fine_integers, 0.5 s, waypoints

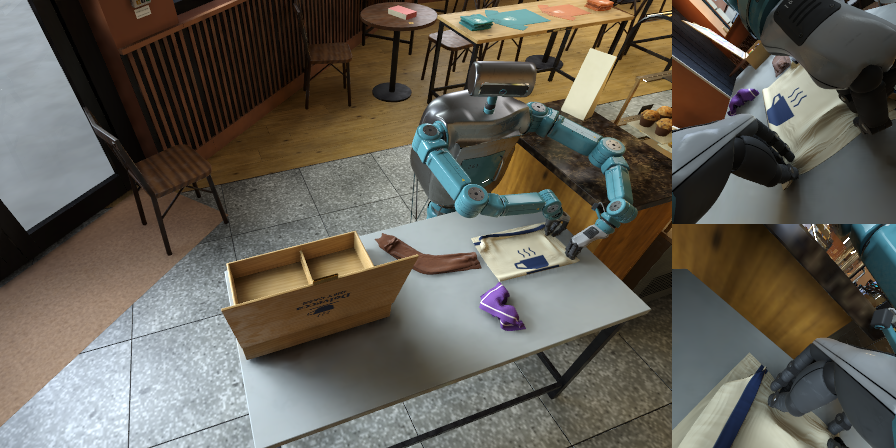R 461 164 17, 1 0 -100, 9 100 0, 3, tips 15 32 125, 22 49 125, 4 51 127. L 582 158 17, 0 0 -100, -7 100 0, 3, tips 15 -37 125, 21 -58 126, 4 -51 126. Base. Camera 1227 -978 1162, -67 22 -70, 33 95 -2
46063,16429,1662,1339,31334,27,292,1488,3228,12512,2155,4913,12530,362,5127,12655,58177,15836,1669,1092,-31396,50,283,1460,-3687,12548,2129,-5836,12607,378,-5104,12571,0,0,0

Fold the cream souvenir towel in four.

46048,16325,1391,1348,31362,-14,0,1766,6093,11448,1912,3311,11782,468,4233,12107,58184,15936,1400,1088,-31380,-9,0,1797,-6562,11381,2032,-4070,11874,484,-4347,12137,1,-3,0
